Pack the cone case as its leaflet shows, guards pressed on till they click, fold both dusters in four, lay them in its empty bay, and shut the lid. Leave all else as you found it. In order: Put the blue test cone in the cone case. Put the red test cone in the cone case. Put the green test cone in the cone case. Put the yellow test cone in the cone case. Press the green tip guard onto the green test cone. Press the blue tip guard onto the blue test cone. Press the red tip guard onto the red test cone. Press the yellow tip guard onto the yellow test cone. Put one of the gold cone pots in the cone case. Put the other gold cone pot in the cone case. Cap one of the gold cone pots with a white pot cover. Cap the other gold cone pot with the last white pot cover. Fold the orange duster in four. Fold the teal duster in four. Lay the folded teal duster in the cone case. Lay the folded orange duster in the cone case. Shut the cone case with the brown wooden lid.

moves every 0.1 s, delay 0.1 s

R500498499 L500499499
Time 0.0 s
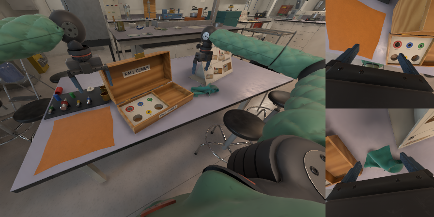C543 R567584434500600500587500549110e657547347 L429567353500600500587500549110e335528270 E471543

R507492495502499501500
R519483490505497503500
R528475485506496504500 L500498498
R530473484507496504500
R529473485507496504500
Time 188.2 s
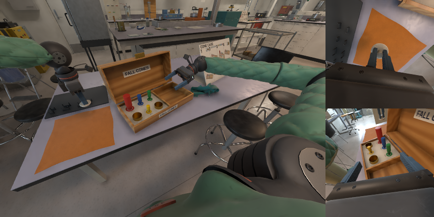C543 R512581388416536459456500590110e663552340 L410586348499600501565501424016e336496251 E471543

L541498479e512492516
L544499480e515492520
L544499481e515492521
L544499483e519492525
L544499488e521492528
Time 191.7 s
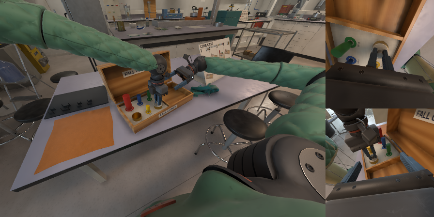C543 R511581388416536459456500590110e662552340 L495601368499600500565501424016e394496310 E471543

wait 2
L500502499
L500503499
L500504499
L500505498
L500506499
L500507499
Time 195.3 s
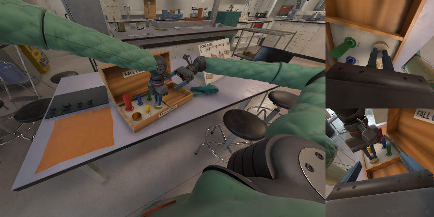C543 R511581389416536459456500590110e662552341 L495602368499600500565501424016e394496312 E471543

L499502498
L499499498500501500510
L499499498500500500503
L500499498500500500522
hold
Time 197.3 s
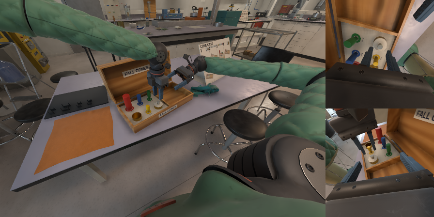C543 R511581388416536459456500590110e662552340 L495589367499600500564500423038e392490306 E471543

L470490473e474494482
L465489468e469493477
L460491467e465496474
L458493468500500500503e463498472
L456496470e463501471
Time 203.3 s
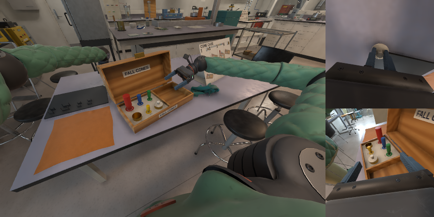C543 R512581388416536459456500590110e663552340 L390611437479597490545500411022e386531318 E471543

hold
L499499498500500500492
hold
hold
hold
L499487496502498497500
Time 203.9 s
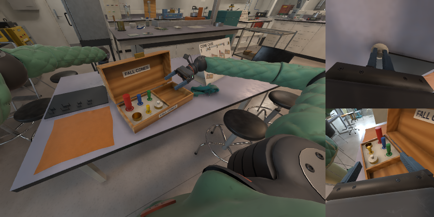C543 R512581388416536459456500590110e662552340 L390611437479597490545500411016e385531318 E471543

L498474492503496495500
L493463484504494493500e481485486
L489462475505493492500e471480479
L481469465504492493500e462482470
L476478459504493494500e458486465
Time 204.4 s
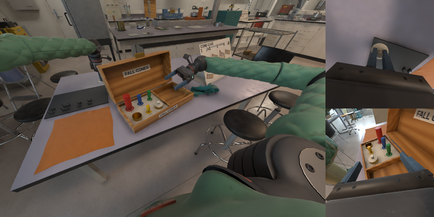C543 R512581387416536459456500590110e663552339 L385597427490599496554502416016e370519305 E471543

L474485456503493494500e460489464
L475486454502493495500
L483486452502495496500
L491488449502496497500e467491460
L501490448501497497500e473490463
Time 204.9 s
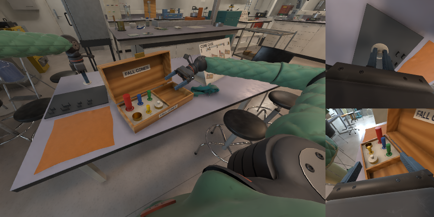C543 R512581388416536459456500590110e663552340 L376590404498600500562502422016e349511282 E471543

L509492447500498498500e478490466
L517495449e483492472
L521495449e486491473
L523496450e488492475
L523496450e489493476
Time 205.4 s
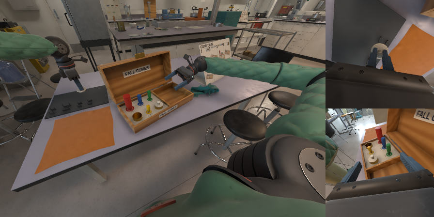C543 R512581388416536459456500590110e663552340 L385588379499600501564501423016e339504263 E471543

L524496450e491493478
L525496451e492493479
L528497453e494494483
L531497455e497493487
L536497460e501493494
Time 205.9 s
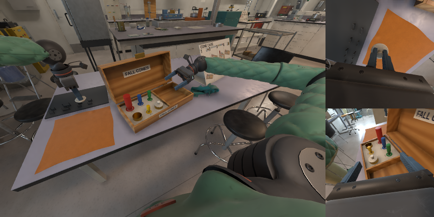C543 R512581388416536459456500590110e663552340 L399587356499600501564501423016e335499251 E471543

L539497464e504493500
L544498469e508492509
L546499474e511491515
L549500478e515490521
L550500480e518490524
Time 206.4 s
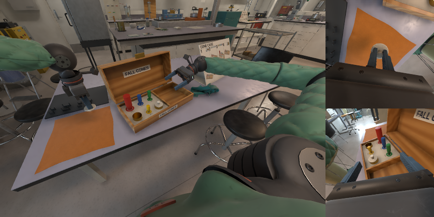C543 R512581388416536459456500590110e663552341 L421586341499600501564501423016e339493253 E471543

L550499482e520490527
L552499484e523490531
L552500491e527491536
L551501499e531493540
L551502509e535496544
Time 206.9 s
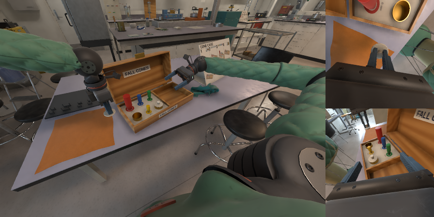C543 R512581388416536459456500590110e662552341 L448587336499600500564501423016e351487268 E471543

L548504518e537500546
L546508522e538505546
L541512521e535509543
L526520513e524513533
L510524505
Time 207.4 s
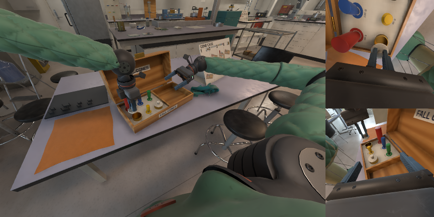C543 R511581388416536459456500590110e662552340 L469593345499600500564500423016e368487288 E471543

L500518499
hold
hold
L500499499
hold
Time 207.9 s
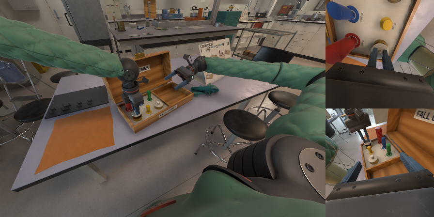C543 R511581388416536459456500590110e662552340 L469598346499600500564501423016e368490290 E471543

hold
hold
hold
hold
L499501498
L498503497
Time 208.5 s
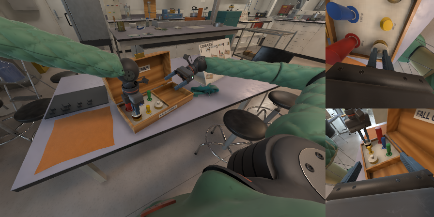C543 R511581388416536459456500590110e662552340 L469598346499600500564501423016e368490290 E471543

L498503497
L499502498
L500502498
L500503499
L500503499
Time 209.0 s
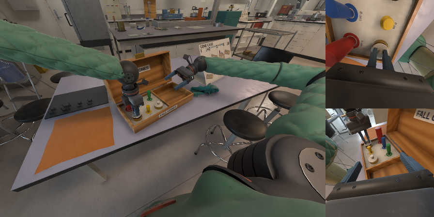C543 R511581388416536459456500590110e662552340 L469600345499600500564501423016e368491291 E471543

L500503499
L500503499
L499502499
L499501499
hold
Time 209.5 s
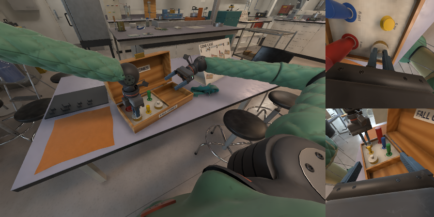C543 R511581388416536459456500590110e662552340 L469602345500600500564501423016e368492291 E471543

hold
L500499498500499500534
L500498498
hold
hold
hold
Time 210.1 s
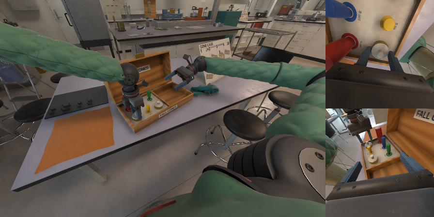C543 R511581388416536459456500590110e662552340 L469602345500600500564500424050e368492291 E471543

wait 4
L500498499
hold
hold
hold
R499497499 L500497499e503500503
R499493499e497494504 L500493499e503495503
R500486499e497487504 L500486499e502490504
R500479498e497480503 L500480498e501485504
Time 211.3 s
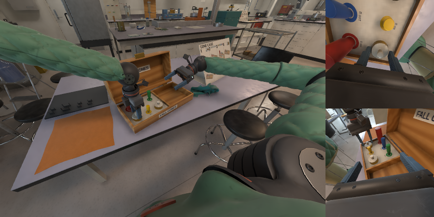C543 R511581388416536459456500590110e662551340 L469601345500600500564500424050e368490291 E471543

R500474498e497478504 L499474498e501481503
R500470498e497477504 L499471498e500480502
R500470499e497476504 L500470499e501479502
R499475499e497477504 L500476499e502482504
R499478499e497479504 L500478499e502484505
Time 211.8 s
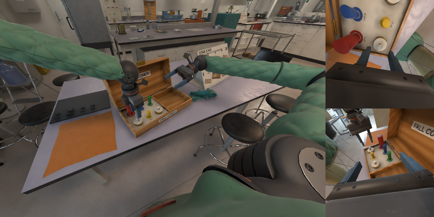C543 R512579388416536459456500590110e662551340 L469599345500600500564501424050e368489290 E471543

R500477499e497478504 L500477499e501483504
R500478498e497479504 L500478499e502483504
R500479498e497479504 L499480498e502484505
R499478498e497478504 L499478498e501483505
R499475499e497476504 L499476499e501481504
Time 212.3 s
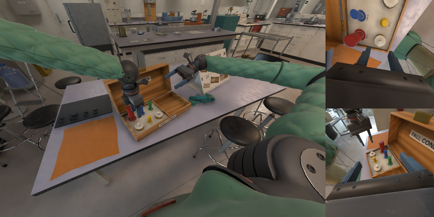C543 R511579388416536459456500590110e662550340 L469600345500600500564500424050e368489290 E471543

R499476499e497477504 L500476499e502482504
R500477499e497479504 L500478498e502484505
R500476498e497478504 L500477498e502483505
R500478498e497477504 L500478499e502483505
R499481498e497477505 L500482499e503484506
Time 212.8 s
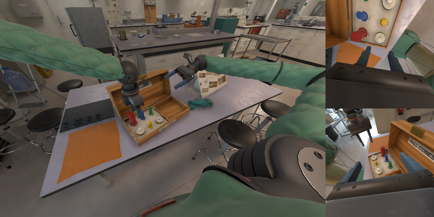C543 R511579388416536459456500590110e662550340 L469600345500600500564500424050e368489290 E471543

R500490499e496485505 L499490498e503492507
R500495499
hold
hold
hold
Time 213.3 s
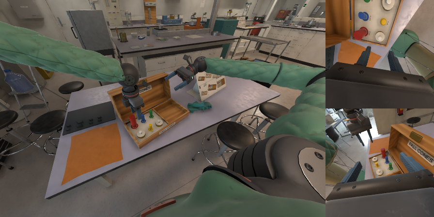C543 R512581388416536459456500590110e662552340 L469602345500600500564500424050e368491290 E471543

hold
L500498499 B499502499
B495508497
B490518493
B485529489
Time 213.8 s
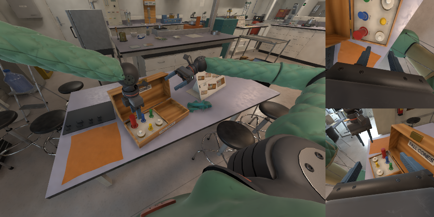C543 R511581387416536459456500590110e662552338 L468602344499600500564500424050e367491289 E471543

B480539485
B476546482
B472553479
R500500500 B469558478
B467562476
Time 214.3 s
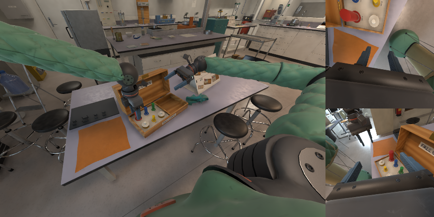C543 R511581387416536459456500590110e662552339 L468601344500600500564500424050e368491290 E471543

B467562476
B468559477
B469557478
B473551481
B476546483
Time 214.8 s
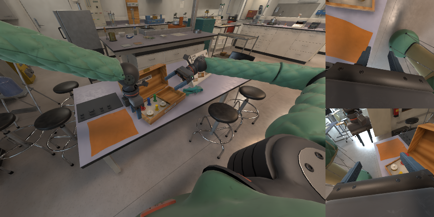C543 R512581388416536459456500590110e662552341 L469601345500600500564501423050e369491292 E471543

B481536486
B485527489
B492515494
hold
hold
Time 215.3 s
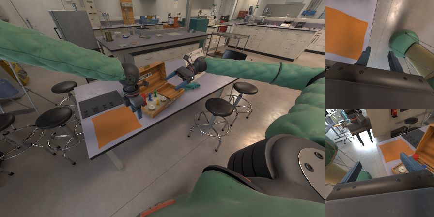C543 R512581389416536459456500590110e663552341 L469601346500600500564501423050e370492293 E471543

hold
hold
hold
hold
hold
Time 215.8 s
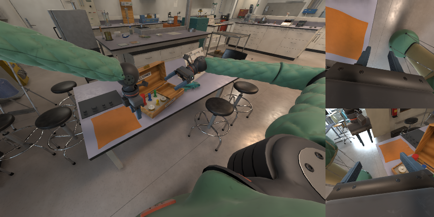C543 R511581388416536459456500590110e662552340 L469601345500600500564501424050e368491290 E471543

hold
L500499499 E501500
E515502
E542505
E575508
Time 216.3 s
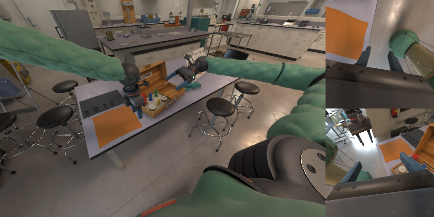C543 R519581387414536463461500592110e667552332 L474601346500600500561500420050e371491297 E474543

E597511
E598511
E575508
hold
hold
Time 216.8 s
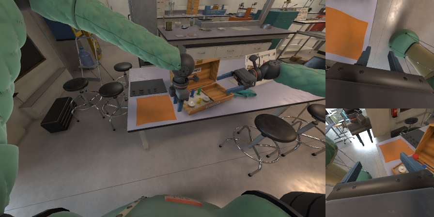C546 R584580367407536502502500600110e696551255 L526600348500600500522500402050e412490346 E499546

hold
hold
hold
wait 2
R489502499499503497496 L493501506500504500500
R477507500498506493489 L486503514500508500500
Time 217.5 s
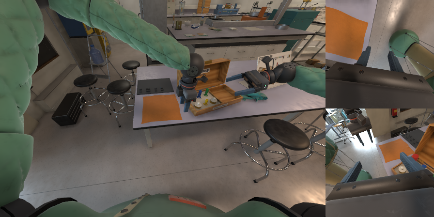C546 R587580365407537505505500600110e696551251 L529600348500600500519500402050e414491348 E500546

R465512500497510489500 L479506521500512500500
R460514501496512487493 L476506524500514500500e479517503
R459515501495513487500 L474507526500516500500e479517502
R458515501495513487493 L474507528500517500500e478519502
R459516500496513486500 L474508528500517500500e478520502
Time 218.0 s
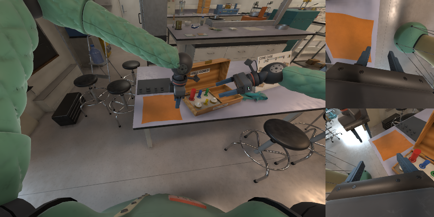C546 R569587366418555518524504597085e695547261 L518604360500600500496500400050e401498348 E500546

R459516500496513486494e487479545 L474508528501516500500e478518501
R459515500495513487500e483475552 L473508528501516500500e480519501
R459515500495513487494e478473557 L473508527500516500497e482519501
R460516500495514487500e473474561 L474508528500516500500e483519500
R460517500494514488495e467475564 L474508527500516500500e484519500
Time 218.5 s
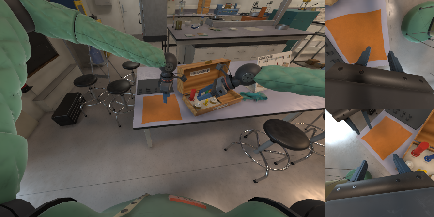C546 R548597366439574529546504589073e685535287 L505609374500600500467500406047e390507347 E500546

R460517500493514489500e462477565 L474507527501516500500e485518500
R460518499492515490496e456479567 L474507528501517500500e486517500
R461518499491515491500e452484565 L474509528500517500500e488517500
R462517500491515492496e451487560 L475510527500516500500
R462518500491515493500e446492558 L476511527501516500500
